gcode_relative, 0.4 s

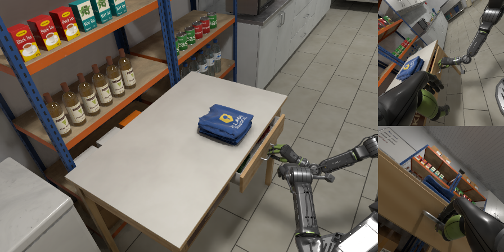R 562 -148 733, 91 -1 -41, 41 2 91, 0, tips 15 37 124, 20 51 125, 3 52 124, -13 54 122, -28 50 109. L 370 133 913, 5 -7 -100, -47 88 -9, 40, tips 14 -20 125, 21 -75 125, 4 -74 125, -13 -75 122, -28 -77 110. Base. Camera 206 924 1872, 49 -59 -64, -82 -57 -10

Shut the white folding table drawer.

T1 G91 G1 X21.9 Y-0.8 Z-0.1
T2 G91 G1 X0.3 Y0.2 Z-0.2 A0.0 B0.0 C0.0 S40.1
